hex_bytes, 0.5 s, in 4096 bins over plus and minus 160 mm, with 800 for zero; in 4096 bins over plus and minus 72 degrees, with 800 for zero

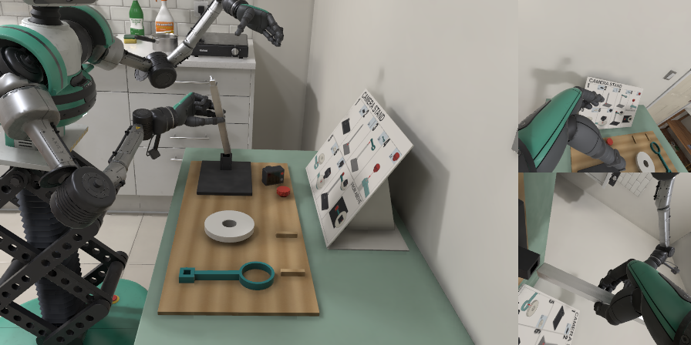R -89 436 1230, 99 8 7, -5 -18 98, 15, tips 15 31 124, 23 60 126, 7 61 125, -10 42 56, -22 42 51. L 10 230 1360, 1 46 -89, -100 -4 -3, 96, tips 15 12 123, 21 -106 124, 4 -106 125, -13 -107 122, -28 -104 102. Base. Camera 622, 2 44 90, 100 -5 0

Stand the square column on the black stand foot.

85E7BB7C9800800800FFF800800800800800800800800800800800800800800800800800800800800800000800800800800800800800800800800800800800800800800800800
